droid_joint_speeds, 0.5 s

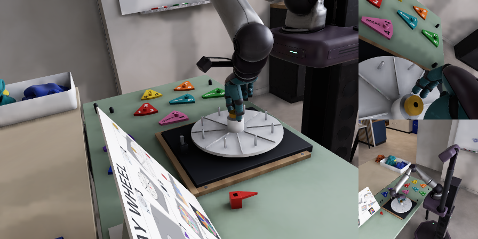R joints 2 68 62 96 116 -99 6, 413 181 95, 0 0 -100, -26 -97 0, 42, tips 15 18 124, 23 75 126, 6 76 125, -10 40 66, -22 39 60. Torso joints 719. Base. Camera 758 813 448, -25 -86 -45, -93 34 -12

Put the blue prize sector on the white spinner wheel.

[0.12, -0.20, 0.12, 0.30, -0.40, 0.11, -0.71, 0.56, 0.000, 0.000, 0.000, 0.000, 0.000, 0.000, 0.000, 0.000, 0.000, 0.000, 0.000, 0.000, 0.000, 0.000, 0.000, 0.001, 0.000, 0.000, 0.000]
